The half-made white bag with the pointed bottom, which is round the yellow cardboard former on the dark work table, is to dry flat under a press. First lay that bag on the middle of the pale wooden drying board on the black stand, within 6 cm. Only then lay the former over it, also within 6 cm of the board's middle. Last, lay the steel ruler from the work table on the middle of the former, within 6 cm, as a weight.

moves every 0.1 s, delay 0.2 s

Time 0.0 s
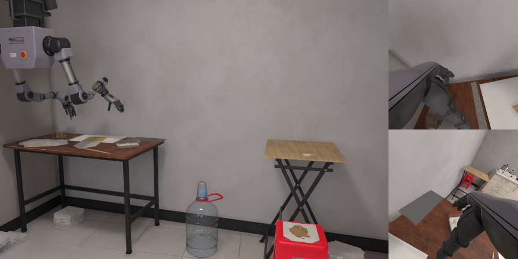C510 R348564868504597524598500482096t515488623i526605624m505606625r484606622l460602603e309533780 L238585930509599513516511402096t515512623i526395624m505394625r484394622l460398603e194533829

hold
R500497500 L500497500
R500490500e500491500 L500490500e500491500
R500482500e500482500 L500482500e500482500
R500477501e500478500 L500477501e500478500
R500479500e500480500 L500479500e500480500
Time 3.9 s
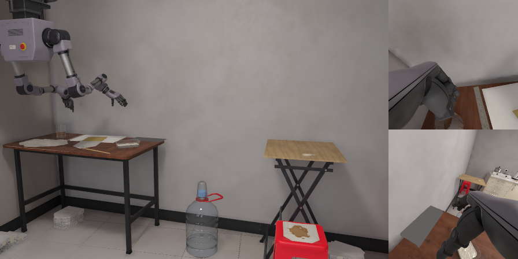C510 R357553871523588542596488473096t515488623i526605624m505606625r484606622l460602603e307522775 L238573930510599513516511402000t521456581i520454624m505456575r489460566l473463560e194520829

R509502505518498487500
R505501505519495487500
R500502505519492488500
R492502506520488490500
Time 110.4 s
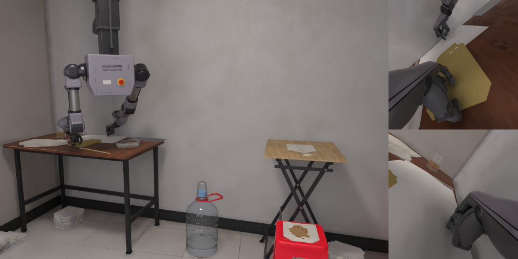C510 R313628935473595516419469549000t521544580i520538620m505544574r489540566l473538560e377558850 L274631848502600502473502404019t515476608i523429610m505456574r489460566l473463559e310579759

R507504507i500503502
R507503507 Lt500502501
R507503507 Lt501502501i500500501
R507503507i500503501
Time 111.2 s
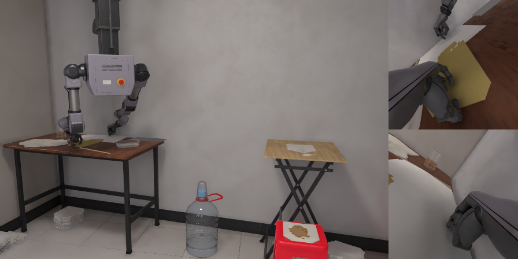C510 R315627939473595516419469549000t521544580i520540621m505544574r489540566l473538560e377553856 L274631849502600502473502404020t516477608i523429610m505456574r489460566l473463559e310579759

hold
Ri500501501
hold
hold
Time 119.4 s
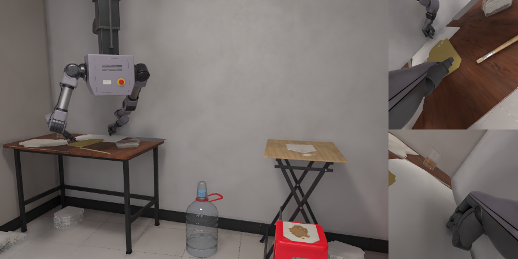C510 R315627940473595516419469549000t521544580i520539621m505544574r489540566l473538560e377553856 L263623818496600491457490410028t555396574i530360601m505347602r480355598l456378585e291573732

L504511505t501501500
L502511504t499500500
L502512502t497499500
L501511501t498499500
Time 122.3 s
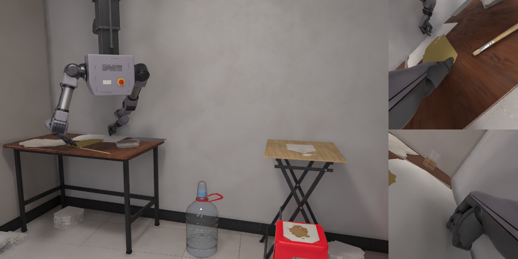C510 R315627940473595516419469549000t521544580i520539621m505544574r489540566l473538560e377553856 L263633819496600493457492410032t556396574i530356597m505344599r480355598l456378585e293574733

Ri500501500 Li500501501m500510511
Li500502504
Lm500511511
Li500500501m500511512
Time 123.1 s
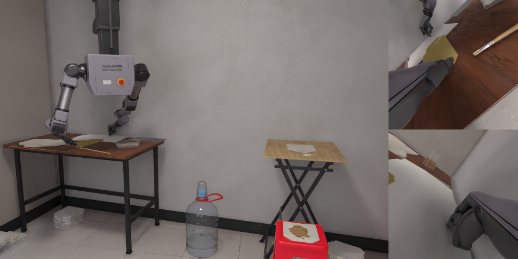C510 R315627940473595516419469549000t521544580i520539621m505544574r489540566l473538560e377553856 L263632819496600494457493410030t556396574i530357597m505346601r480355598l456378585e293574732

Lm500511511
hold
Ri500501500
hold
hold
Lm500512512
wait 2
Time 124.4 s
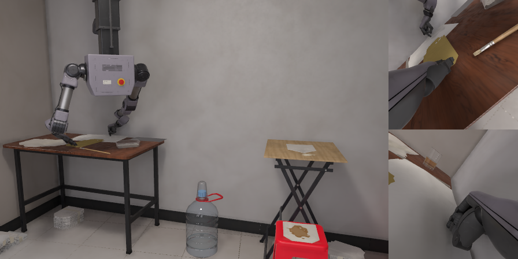C510 R315627940473595516419469549000t521544580i520539621m505544574r489540566l473538560e377553856 L263632819496600494457493410030t556396574i530357597m505347602r480355598l456378585e293574732

hold
hold
Ri500501500
hold
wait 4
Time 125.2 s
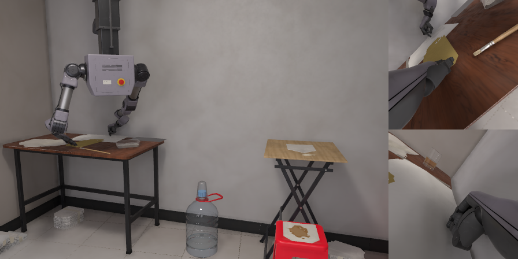C510 R315627940473595516419469549000t521544580i520540621m505544574r489540566l473538560e377553856 L263632819496600494457493410030t556396574i530357597m505347602r480355598l456378585e293574732

Ri500499500
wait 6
Ri500501500
hold
hold
hold
hold
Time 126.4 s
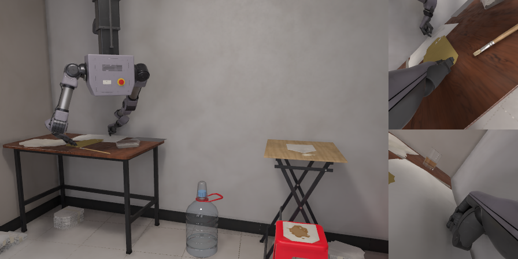C510 R315627940473595516419469549000t521544580i520540621m505544574r489540566l473538560e377553856 L263632819496600494457493410030t556396574i530357597m505347602r480355598l456378585e293574732

hold
Ri500499500
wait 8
Ri500501500 Lm500511511
hold
hold
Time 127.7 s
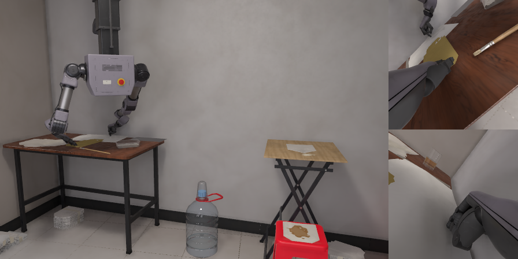C510 R315627940473595516419469549000t521544580i520539621m505544574r489540566l473538560e377553856 L263632819496600495457493410030t556396574i530357597m505347602r480355598l456378585e293574732

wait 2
Ri500499500
hold
L500505494
L499506491
L499506490
L499506490
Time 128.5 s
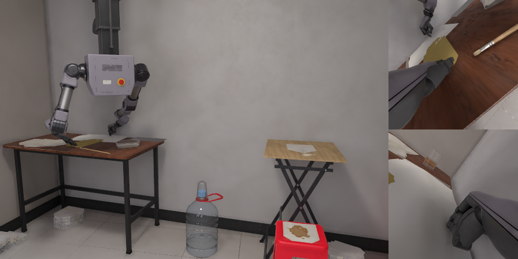C510 R315627940473595516419469549000t521544580i520539621m505544574r489540566l473538560e377553856 L263632818496600495457494410030t556396574i530357597m505346602r480355598l456378585e292574731

L499506490
L499507490
L499506489m500513513
Ri500501500 L499506489
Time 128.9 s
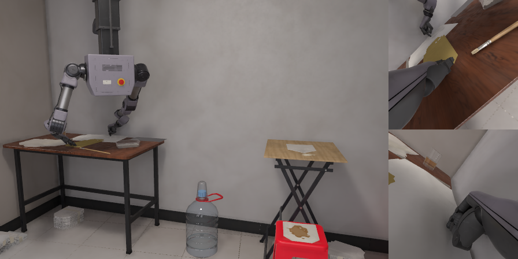C510 R315627940473595516419469549000t521544580i520539621m505544574r489540566l473538560e377553856 L262633816497600495457494410031t556396574i530357597m505345601r480355598l456378585e291573729

L499507489
L499507490m500514514
L499506489
L499506489m500515515
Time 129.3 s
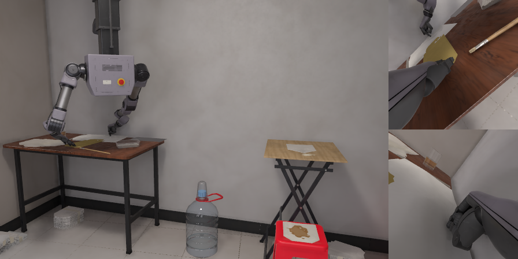C510 R315627940473595516419469549000t521544580i520540621m505544574r489540566l473538560e377553856 L262633814497600495457494410031t556396574i530357597m505344599r480355598l456378585e290571726

Ri500499500 L499507489m500516515
L499507489m500516516
L499507489m500518517
L499506489
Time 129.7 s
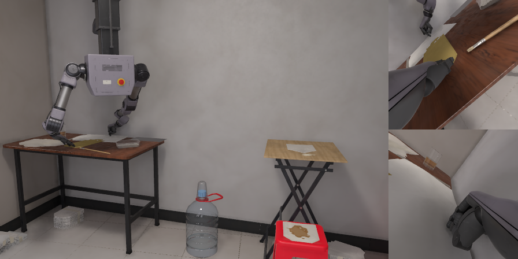C510 R315627940473595516419469549000t521544580i520539621m505544574r489540566l473538560e377553856 L261633812497600496457495410031t556396574i530357597m505344599r480355597l456378585e289570724

L499506490m500519518
Lm500519518
Lm500520518
Lm500520519
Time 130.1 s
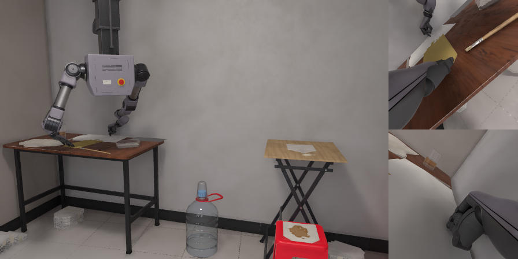C510 R315627940473595516419469549000t521544580i520539621m505544574r489540566l473538560e377553856 L261633811497600496457495410031t556396574i530357597m505344599r480355597l456378585e288569722

Lm500521519
Lm500521519
Ri500501500
Lm500522519
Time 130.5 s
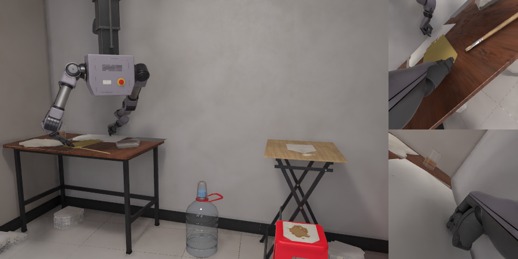C510 R315627940473595516419469549000t521544580i520539621m505544574r489540566l473538560e377553856 L261633811497600496457495410031t556396574i530357597m505345600r480355597l456378585e288569722

Lm500522520
Lm500522520
Lm500522520
Ri500499500
hold
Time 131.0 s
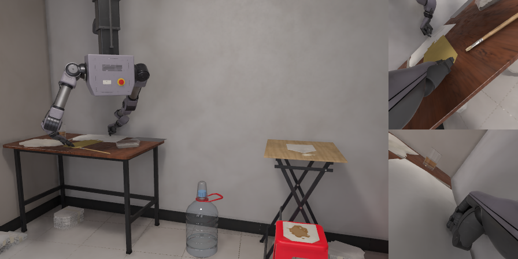C510 R315627940473595516419469549000t521544580i520540620m505544574r489540566l473538560e377553856 L261633811497600496457496410031t556396574i530357597m505346601r480355597l456378585e288569722

Lm500522519
hold
hold
hold
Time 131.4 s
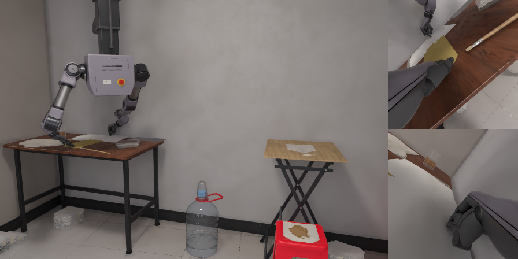C510 R315627940473595516419469549000t521544580i520539621m505544574r489540566l473538560e377553856 L261633811497600497457496410030t556396574i530357597m505346601r480355597l456378585e288569722

hold
hold
Lm500522518
hold
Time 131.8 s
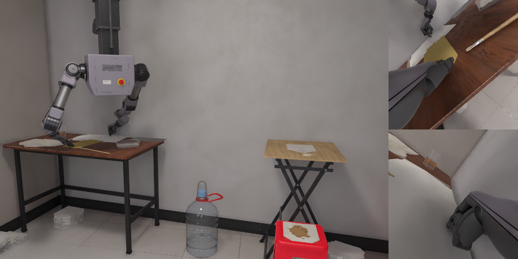C510 R315627940473595516419469549000t521544580i520539621m505544574r489540566l473538560e377553856 L261633811497600497457496410030t556396574i530357597m505346602r480355597l456378585e288569722

Lm500522518
Ri500501500
hold
hold
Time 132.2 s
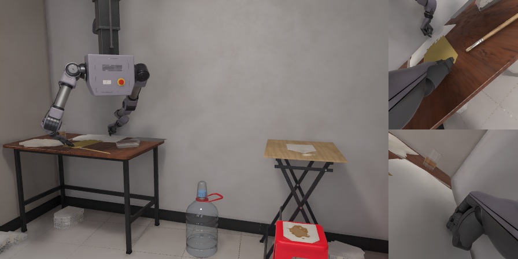C510 R315627940473595516419469549000t521544580i520539621m505544574r489540566l473538560e377553856 L261633811497600497457496410030t556396574i530357597m505347602r480355597l456378585e288569722

hold
hold
Ri500499500
hold
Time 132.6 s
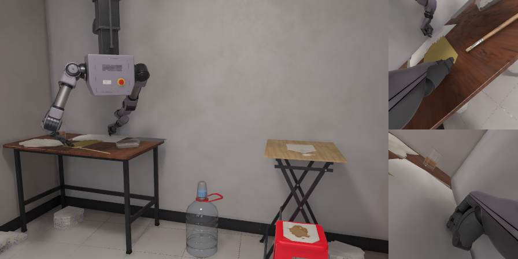C510 R315627940473595516419469549000t521544580i520540620m505544574r489540566l473538560e377553856 L261633811497600497457496410030t556396574i530357597m505347602r480355597l456378585e288569722

Ri500499500 Lm500521518
hold
hold
hold
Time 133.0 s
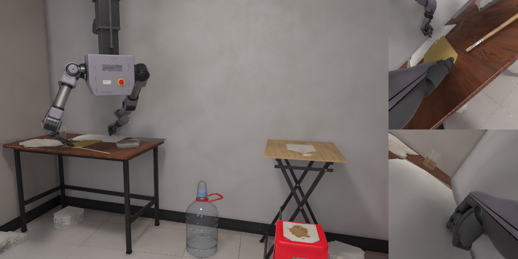C510 R315627940473595516419469549000t521544580i520539621m505544574r489540566l473538560e377553856 L261633811497600497457496410030t556396574i530357597m505347602r480355597l456378585e288569722

Lm500521518
hold
Ri500501500
hold
hold
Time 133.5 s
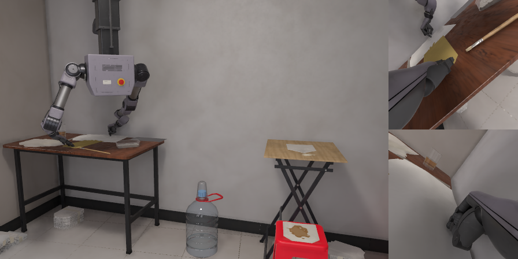C510 R315627940473595516419469549000t521544580i520539621m505544574r489540566l473538560e377553856 L261633811497600497457496410030t556396574i530357597m505347602r480355597l456378585e288569722

hold
hold
hold
Ri500499500 Lm500520518
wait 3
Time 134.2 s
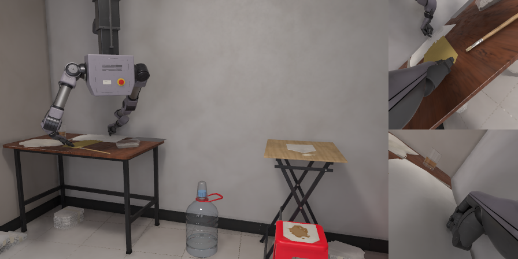C510 R315627940473595516419469549000t521544580i520539621m505544574r489540566l473538560e377553856 L261633811497600497457496410030t556396574i530357597m505347602r480355597l456378585e287569722

Lm500520517
hold
hold
Ri500501500
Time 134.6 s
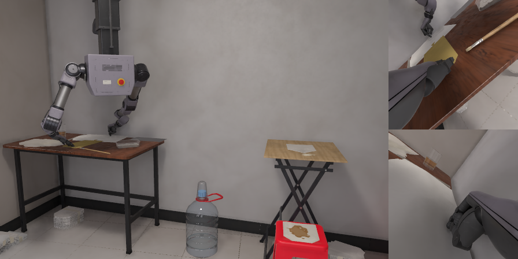C510 R315627940473595516419469549000t521544580i520539621m505544574r489540566l473538560e377553856 L261633811497600497457496410030t556396574i530357597m505347602r480355597l456378585e287569722

hold
hold
hold
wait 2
Ri500499500
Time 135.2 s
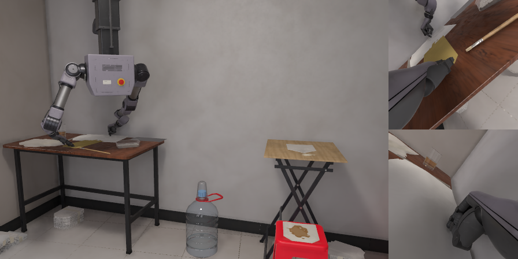C510 R315627940473595516419469549000t521544580i520539620m505544574r489540566l473538560e377553856 L261633811497600497457496410030t556396574i530357597m505347602r480355597l456378585e287569722

Lm500519516
hold
hold
hold
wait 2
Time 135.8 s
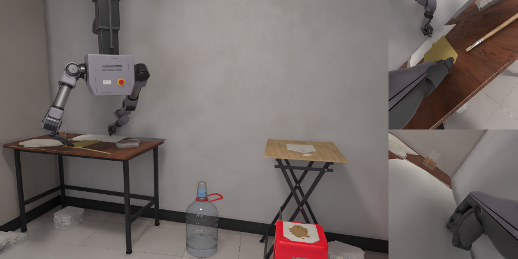C510 R315627940473595516419469549000t521544580i520539621m505544574r489540566l473538560e377553856 L261633811497600497457496410030t556396574i530357597m505347602r480355597l456378585e287569722

hold
Ri500501500 L500508492
L498507488
L497506484
L496506482
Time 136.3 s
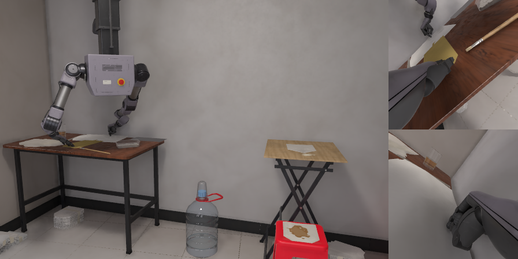C510 R315627940473595516419469549000t521544580i520539620m505544574r489540566l473538560e377553856 L261633810497600497457496410030t556396574i530357597m505347602r480355597l456378585e287568721

L496507483
Ri500499500 L495506483
L495506483
L495506483m500519517
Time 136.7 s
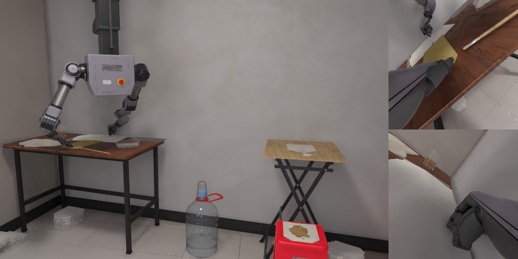C510 R315627940473595516419469549000t521544580i520539620m505544574r489540566l473538560e377553856 L259633806497600496457495410030t556396574i530357597m505346601r480355597l456378585e284565717

L496506483
L496506483
L496506483
L496505483m500520518
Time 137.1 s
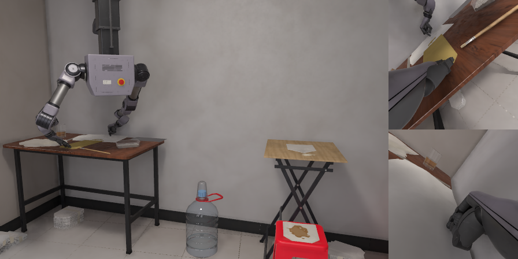C510 R315627940473595516419469549000t521544580i520539620m505544574r489540566l473538560e377553856 L257633802497600496457495410030t556396574i530357597m505346601r480355597l456378585e280561712

L496505484
L495506484
Ri500501500 L495506483
L496506483
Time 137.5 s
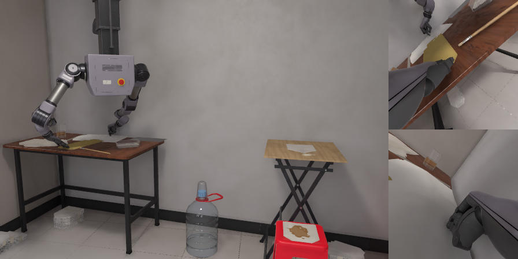C510 R315627940473595516419469549000t521544580i520539620m505544574r489540566l473538560e377553856 L256633797497600496457495410030t556396574i530357597m505347602r480355597l456378585e277557709

L496505483
L496505483
L495506483
Ri500499500 L495506483
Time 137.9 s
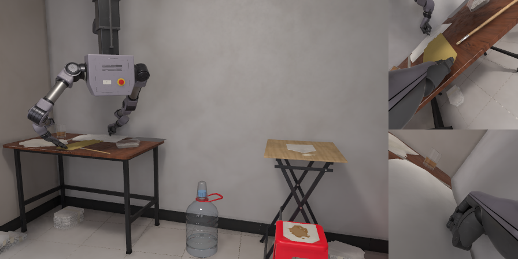C510 R315627940473595516419469549000t521544580i520540620m505544574r489540566l473538560e377553856 L254632793497600496457495410030t556396574i530357597m505347602r480355597l456378585e273552705

L495505483
Ri500498499 L495505483
L496505484
L496505484
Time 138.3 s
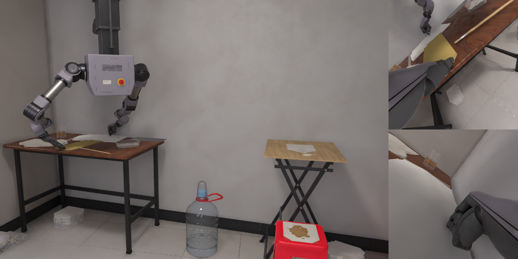C510 R315627940473595516419469549000t521544580i520539620m505544574r489540566l473538560e377553856 L252632789497600496457495410030t556396574i530357597m505347602r480355597l456378585e269547702

Ri500499500 L497505485
hold
hold
Lm500519516
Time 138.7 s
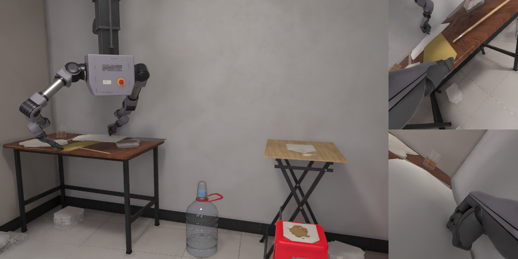C510 R315627940473595516419469549000t521544580i520538620m505544574r489540566l473538560e377553856 L251632785497600495457494410030t556396574i530357597m505347603r480355597l456378585e267544701

Ri500500499
Ri500501500
Lm500518515
hold
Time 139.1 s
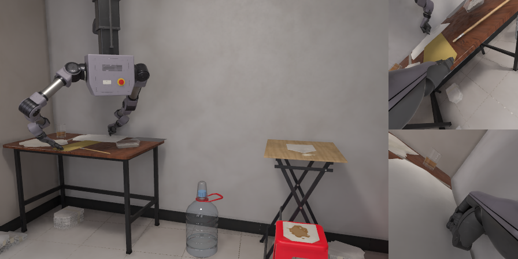C510 R315627940473595516419469549000t521544580i520539621m505544574r489540566l473538560e377553856 L251632785497600496457494410030t556396574i530357597m505347603r480355597l456378585e267544701

Lm500517515
Ri500499500
hold
Lm500517515
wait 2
Ri500501500
hold
Lm500517515
hold
Lm500516515
L500505493
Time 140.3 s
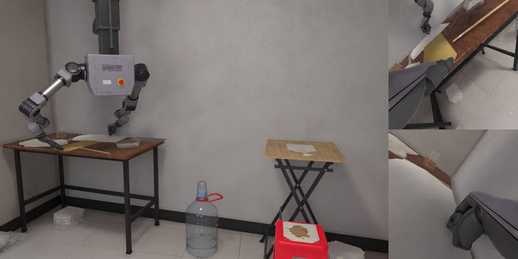C510 R315627940473595516419469549000t521544580i520539620m505544574r489540566l473538560e377553856 L251632785497600495457494410030t556396574i530357597m505347602r480355597l456378585e267544701

Ri500499500 L499505490
L498504487
L498503485
L498503486
Lm500516514
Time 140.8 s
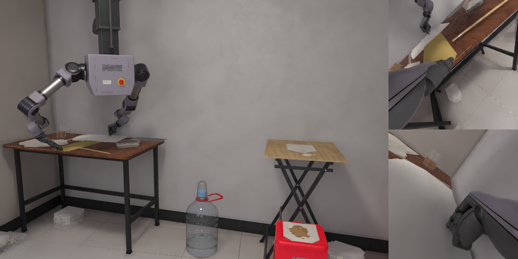C510 R315627940473595516419469549000t521544580i520539621m505544574r489540566l473538560e377553856 L250632782497600495457494410030t556396574i530357597m505347603r480355597l456378585e265540699

hold
Ri500501500
hold
Lm500514512
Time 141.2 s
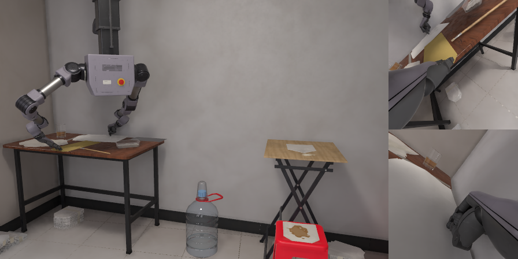C510 R315627940473595516419469549000t521544580i520539620m505544574r489540566l473538560e377553856 L250632781497600495457494410029t556396574i530357597m505348604r480355597l456378585e263539699

L500503494
L500500495m500513512
L500496496m500513512
Ri500499500 L501494497
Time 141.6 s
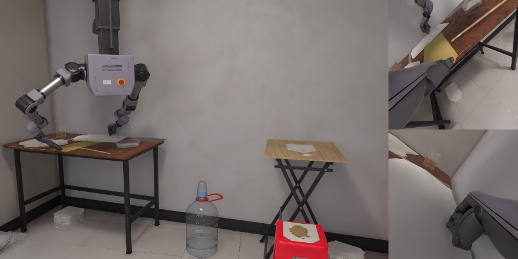C510 R315627940473595516419469549000t521544580i520539620m505544574r489540566l473538560e377553856 L250631781496600495457494410029t556396574i530357597m505350605r480355597l456378585e263538699

L501493498m500510509
L501494500m500509507
L502495503m500504503
L504497506m500501500
